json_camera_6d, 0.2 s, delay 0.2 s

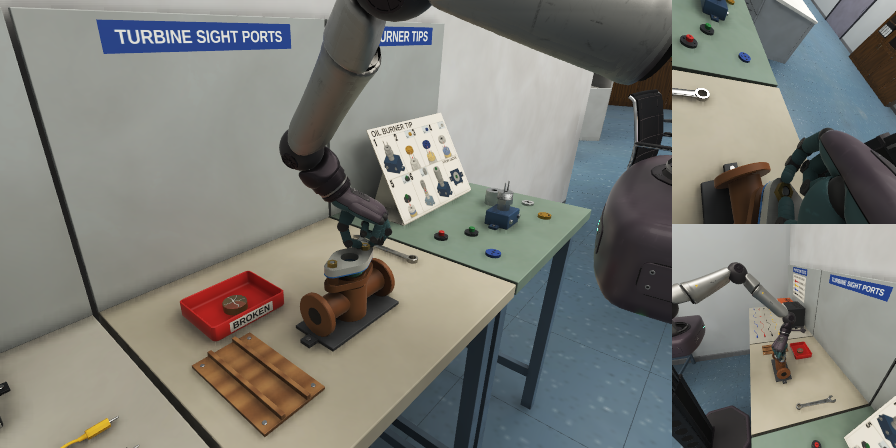R 58 48 813, 2 91 41, 100 -4 5, 5, tips 12 32 107, 19 60 109, 7 45 63, -10 43 56, -22 42 51. Base. Camera 505, -1 -92 -40
{"arm": {"position": [0.058, 0.048, 0.813], "rotation": [-0.065, -0.408, 0.911, 0.998, -0.043, 0.052], "gripper": 0.005, "thumb": [0.012, 0.032, 0.107], "index": [0.019, 0.060, 0.109], "middle": [0.007, 0.045, 0.063], "ring": [-0.010, 0.043, 0.056], "little": [-0.022, 0.042, 0.051]}, "base": [0.000, 0.000, 0.000]}

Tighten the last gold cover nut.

{"arm": {"position": [0.057, 0.048, 0.813], "rotation": [-0.071, -0.409, 0.910, 0.997, -0.048, 0.056], "gripper": 0.000, "thumb": [0.022, 0.054, 0.092], "index": [0.024, 0.037, 0.093], "middle": [0.007, 0.044, 0.064], "ring": [-0.010, 0.043, 0.056], "little": [-0.022, 0.042, 0.050]}, "base": [0.000, 0.000, 0.000]}
